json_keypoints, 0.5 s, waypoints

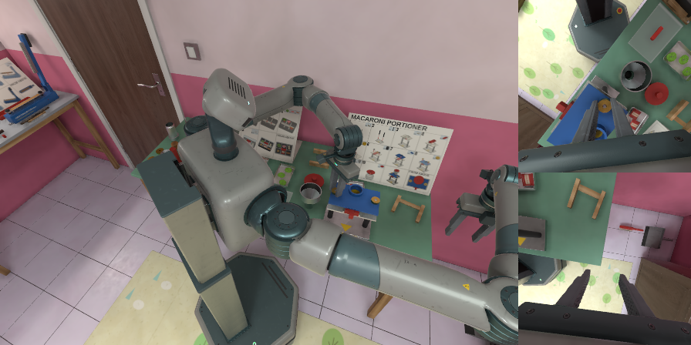R 609 -469 197, 0 0 -100, 57 -82 0, 63. L 427 -99 192, 0 0 -100, 16 99 0, 27. Base. Camera -127 -495 987, 34 60 -73, 83 -56 -7
{"right": {"points": [608.9, -469.2, 317.1, 585.1, -434.8, 197.2, 632.9, -503.1, 197.1]}, "left": {"points": [427.1, -99.1, 312.1, 430.6, -75.5, 192.2, 422.9, -121.9, 192.1]}, "base": [0.0, 0.0, 0.000]}

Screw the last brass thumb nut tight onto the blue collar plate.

{"right": {"points": [609.1, -469.0, 317.2, 585.3, -434.5, 197.2, 633.1, -502.8, 197.1]}, "left": {"points": [427.8, -99.0, 312.0, 432.6, -90.3, 192.0, 422.8, -107.7, 192.0]}, "base": [0.1, 0.1, 0.000]}
